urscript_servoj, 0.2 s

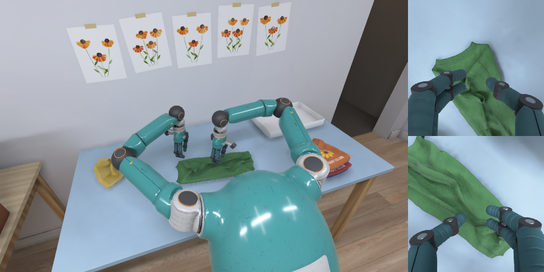R joints 132 46 -74 112 104 -92 -33, 416 1 115, 5 0 -100, -62 78 -3, 30, tips 0 -24 146, 12 23 146, -12 23 147. L joints 117 65 -64 101 -81 100 27, 525 164 113, 1 0 -100, 81 -59 1, 30, tips 0 24 145, 12 -23 147, -12 -23 147. Torso joints 323. Base. Camera -316 264 843, 77 -20 -60, -30 -95 -6
servoj([2.2956, 0.8042, -1.2835, 1.9512, 1.8068, -1.5987, -0.5806]) # right
rq_move(194) # right
set_thumb([0.000, -0.024, 0.146]) # right
set_index([0.012, 0.023, 0.146]) # right
set_middle([-0.012, 0.023, 0.147]) # right
servoj([2.0386, 1.1400, -1.1125, 1.7561, -1.4139, 1.7506, 0.4785]) # left
rq_move(195) # left
set_thumb([0.000, 0.024, 0.145]) # left
set_index([0.012, -0.023, 0.147]) # left
set_middle([-0.012, -0.023, 0.147]) # left
set_torso([0.323])
set_base([0.000, 0.000, 0.0000])

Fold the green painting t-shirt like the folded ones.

servoj([2.3189, 0.7291, -1.2955, 1.9024, 1.7890, -1.5889, -0.4391]) # right
rq_move(195) # right
servoj([2.0291, 1.1370, -1.1051, 1.7267, -1.4255, 1.7559, 0.3009]) # left
